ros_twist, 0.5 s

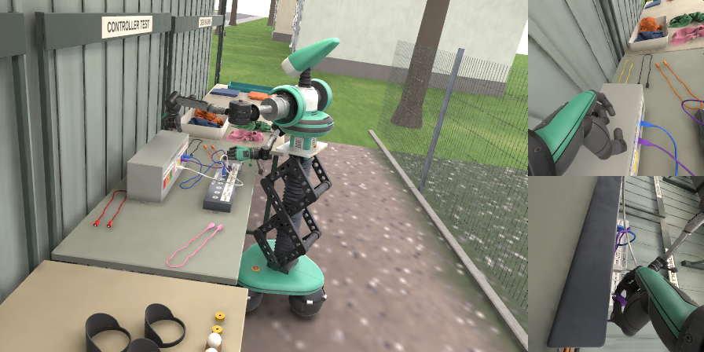R 321 212 892, 93 17 -33, -7 95 31, 1, tips 13 35 106, 18 57 109, 7 45 61, -10 44 55, -23 43 50. L 484 413 1041, -16 -26 -95, -87 50 1, 14, tips 17 -26 106, 17 -68 108, 6 -43 74, -10 -41 66, -21 -39 60. Base. Camera -731 2049 1646, 38 -85 -36, -88 -45 13

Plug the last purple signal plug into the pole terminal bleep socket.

right_twist: {linear: {x: -0.001, y: 0.000, z: 0.082}, angular: {x: 0.00, y: 0.00, z: 0.00}}
right_gripper: {position: 0.000}
right_thumb: {thumb_x: -0.003, thumb_y: 0.002, thumb_z: -0.001}
right_index: {index_x: 0.000, index_y: 0.000, index_z: 0.000}
right_middle: {middle_x: 0.000, middle_y: 0.000, middle_z: 0.000}
right_ring: {ring_x: 0.000, ring_y: 0.000, ring_z: 0.002}
right_little: {little_x: 0.001, little_y: -0.002, little_z: 0.002}
left_twist: {linear: {x: 0.000, y: 0.000, z: 0.000}, angular: {x: 0.00, y: 0.00, z: 0.00}}
left_gripper: {position: 0.015}
left_thumb: {thumb_x: 0.000, thumb_y: 0.000, thumb_z: 0.000}
left_index: {index_x: 0.000, index_y: 0.000, index_z: 0.000}
left_middle: {middle_x: 0.000, middle_y: 0.000, middle_z: 0.000}
left_ring: {ring_x: 0.000, ring_y: 0.000, ring_z: 0.000}
left_little: {little_x: 0.000, little_y: 0.000, little_z: 0.000}
cmd_vel: {linear: {x: 0.000, y: 0.000}, angular: {z: 0.000}}
